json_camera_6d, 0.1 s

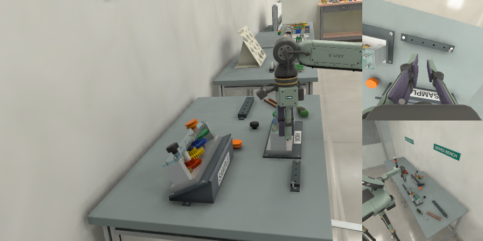R 319 35 1127, 11 94 32, -9 33 -94, 18. Base. Camera 568, -11 -94 -32
{"arm": {"position": [0.319, 0.035, 1.127], "rotation": [0.990, -0.077, -0.120, -0.088, 0.334, -0.939], "gripper": 0.018}, "base": [0.000, 0.000, 0.000]}

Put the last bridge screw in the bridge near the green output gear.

{"arm": {"position": [0.318, 0.043, 1.115], "rotation": [0.946, -0.201, 0.256, 0.305, 0.270, -0.913], "gripper": 0.018}, "base": [0.000, 0.000, 0.000]}
